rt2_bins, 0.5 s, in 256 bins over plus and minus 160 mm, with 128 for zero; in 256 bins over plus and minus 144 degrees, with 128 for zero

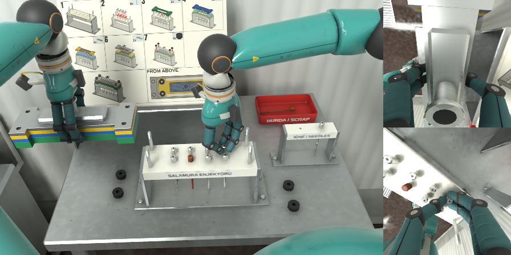R 474 -70 144, 1 -5 -100, 36 -93 5, 0, tips 0 -9 145, 12 8 146, -12 9 147. L 591 216 215, 0 0 -100, 94 -35 0, 51, tips 0 33 145, 12 -35 147, -12 -35 146. Base. Camera -24 165 692, 71 -24 -66, -36 -93 -5

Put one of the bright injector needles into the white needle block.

0 128 128 129 128 128 128 219 128 121 129 128 136 128 128 135 129 128 128 128 128 128 128 182 128 128 128 128 128 128 128 128 128 128 128 128
